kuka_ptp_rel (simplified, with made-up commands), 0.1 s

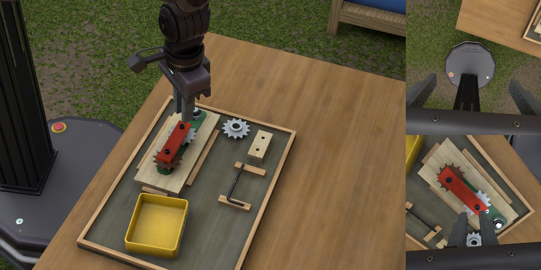R joints 98 66 -121 106 -67 -3 92, 420 -335 117, -1 0 -100, -61 79 1, 17. L joints 149 6 -120 127 -37 36 -148, 308 -8 314, 0 0 -100, 0 -100 0, 110. Torso joints 804. Camera 566 -1182 956, -9 68 -72, 99 14 1

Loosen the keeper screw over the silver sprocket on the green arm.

R: PTP_REL {A1 -0.92, A2 -0.27, A3 -0.33, A4 -0.11, A5 1.29, A6 -0.75, A7 9.79}
L: PTP_REL {A1 -0.06, A2 -0.03, A3 -0.04, A4 0.02, A5 0.02, A6 -0.10, A7 0.01}
